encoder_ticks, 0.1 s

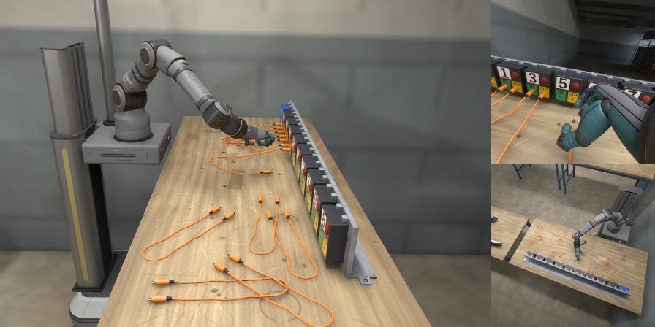R joints 47 41 3 83 65 57 -61, 535 -232 961, 18 60 -78, 98 -19 8, 22, tips 13 15 91, 14 64 91, 5 36 63. Torso joints 539. Base. Camera 447 -1447 1422, 3 92 -40, 100 -2 3
2584,2517,2084,2988,2790,2692,1352,22,13,15,91,14,64,91,5,36,63,539,0,0,2048

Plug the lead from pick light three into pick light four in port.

2610,2549,2054,2920,2678,2762,1398,22,13,15,91,14,63,91,5,37,62,539,0,0,2048
